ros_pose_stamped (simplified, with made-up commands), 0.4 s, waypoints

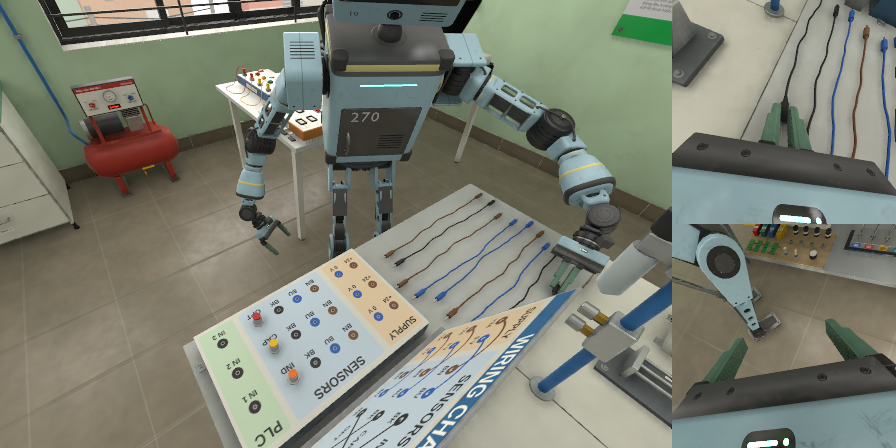R 75 -374 481, 27 63 -73, 90 -44 -5, 110. L 647 393 848, 49 -58 -65, -76 -65 1, 11. Base. Camera 1056 -274 1512, -72 11 -69, 12 99 3
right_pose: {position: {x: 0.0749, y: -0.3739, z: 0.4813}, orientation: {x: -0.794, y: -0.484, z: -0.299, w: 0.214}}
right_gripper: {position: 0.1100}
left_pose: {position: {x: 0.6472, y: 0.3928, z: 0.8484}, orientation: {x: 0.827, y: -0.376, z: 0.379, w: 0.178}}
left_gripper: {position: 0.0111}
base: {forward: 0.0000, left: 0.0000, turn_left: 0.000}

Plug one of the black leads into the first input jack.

right_pose: {position: {x: 0.0749, y: -0.3737, z: 0.4813}, orientation: {x: -0.794, y: -0.484, z: -0.299, w: 0.214}}
left_pose: {position: {x: 0.5827, y: 0.4989, z: 0.8514}, orientation: {x: 0.826, y: -0.375, z: 0.379, w: 0.180}}
left_gripper: {position: 0.0000}
base: {forward: -0.0001, left: -0.0001, turn_left: 0.000}
